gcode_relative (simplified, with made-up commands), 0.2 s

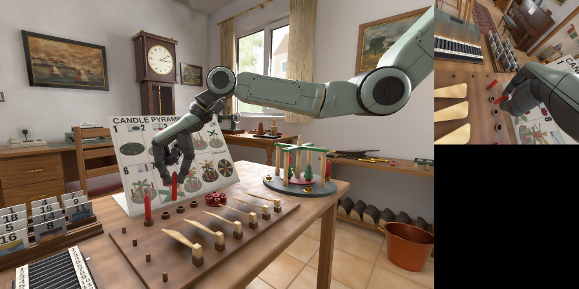R 390 656 114, 1 1 -100, 32 95 1, 2, tips 19 39 148, 22 66 150, 8 53 77, -13 50 68. Camera -105 724 273, 92 -35 -16, -35 -94 -1

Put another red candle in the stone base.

G91 G1 X0.1 Y-42.4 Z4.1 A-0.2 B0.0 C1.7 S0.1
M100 (middle) 0.0 0.9 -0.5
M100 (ring) 0.0 1.9 -0.5
